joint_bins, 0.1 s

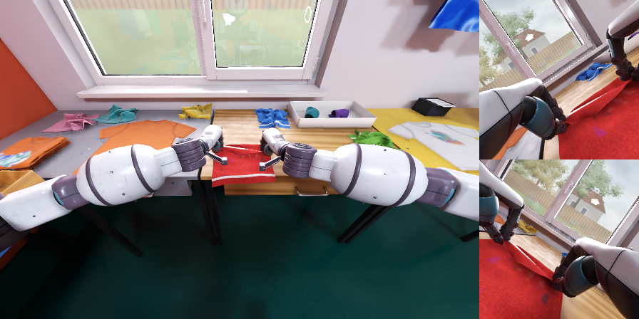R joints 105 51 -84 120 5 -60 81, 808 -108 793, 52 10 -85, 83 14 53, 0, tips 21 48 154, 31 64 155, 6 62 154. L joints 96 47 -73 117 6 -61 72, 831 92 793, 52 -8 -85, -84 14 -53, 0, tips 22 -44 154, 30 -63 155, 6 -59 154. Torso joints 266. Base. Head 0 42. Camera 266 0 1221, 74 0 -67, 0 -100 0

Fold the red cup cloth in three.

128 128 128 128 128 128 128 0 128 128 128 128 128 128 128 128 128 128 128 128 128 128 128 128 0 128 128 128 128 128 128 128 128 128 128 128 128 128 128 128
